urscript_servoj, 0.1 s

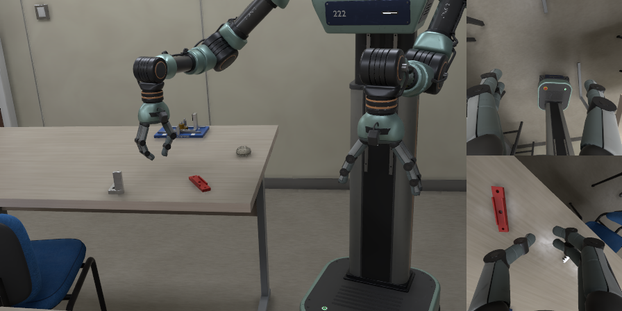R joints 8 45 86 44 -92 28, 458 -502 869, 5 -1 -100, 86 -51 4, 27, tips 0 -23 146, 12 21 146, -12 21 147. L joints 38 -10 70 -8 -108 94, 598 156 925, 0 0 -100, 0 -100 0, 126, tips 0 75 145, 12 -74 147, -12 -74 147. Torso joints 772. Base. Camera 1640 400 1366, -82 -46 -33, -47 88 -6
servoj([0.1311, 0.7810, 1.5055, 0.7706, -1.6072, 0.4845]) # right
rq_move(200) # right
set_thumb([0.000, -0.023, 0.146]) # right
set_index([0.012, 0.021, 0.146]) # right
set_middle([-0.012, 0.021, 0.147]) # right
servoj([0.6613, -0.1768, 1.2215, -0.1462, -1.8869, 1.6351]) # left
rq_move(0) # left
set_thumb([0.000, 0.075, 0.145]) # left
set_index([0.012, -0.074, 0.147]) # left
set_middle([-0.012, -0.074, 0.147]) # left
set_torso([0.772])
set_base([0.000, 0.000, 0.0000])

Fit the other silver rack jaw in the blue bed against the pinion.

servoj([0.1414, 0.7789, 1.4921, 0.7635, -1.6098, 0.4486]) # right
set_middle([-0.012, 0.022, 0.147]) # right
set_base([0.000, 0.000, 0.0003])
